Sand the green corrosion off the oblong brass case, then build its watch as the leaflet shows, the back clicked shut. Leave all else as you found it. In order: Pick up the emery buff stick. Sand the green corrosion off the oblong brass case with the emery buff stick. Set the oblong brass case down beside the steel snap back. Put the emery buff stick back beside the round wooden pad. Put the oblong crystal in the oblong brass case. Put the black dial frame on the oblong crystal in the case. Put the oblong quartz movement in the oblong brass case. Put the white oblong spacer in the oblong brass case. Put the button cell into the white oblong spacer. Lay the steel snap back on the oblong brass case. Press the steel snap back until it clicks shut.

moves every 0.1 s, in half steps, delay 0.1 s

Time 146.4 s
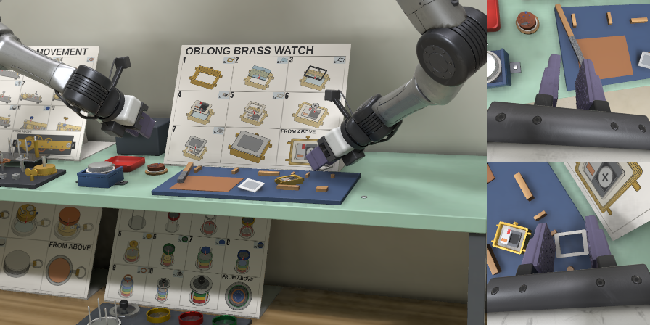C515 R534607669441559555569500573039e586540576 L445586659545558568583501445022e359525664

R466470450502526501500
R459488439502532501500
R454506436500534503500
R460514438500534500500
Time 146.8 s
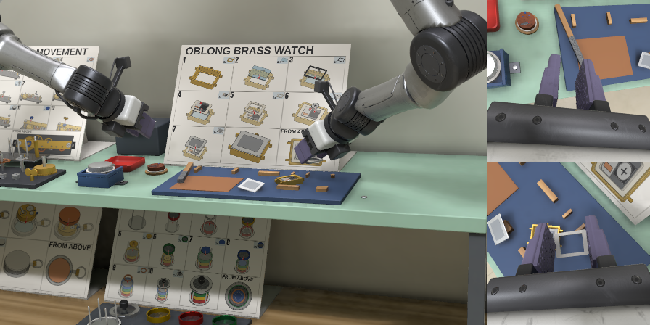C515 R526604657453558566582501557039e573542557 L445586659545558568583501445022e360525664

R471518449500528500500
R480518464500520500500
R492510484
R498504496
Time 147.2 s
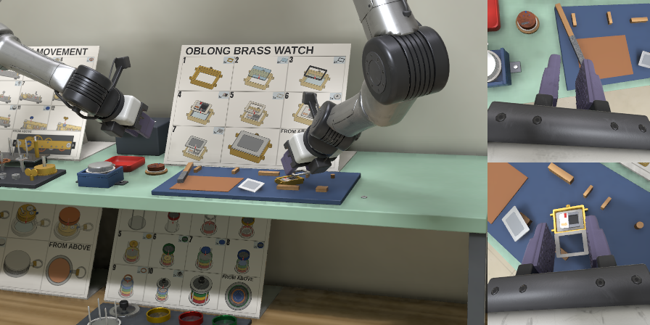C515 R522607649464558573590500544039e557543545 L445586659545558568583501445022e360525664

hold
hold
R493504512
R486510524500502500500
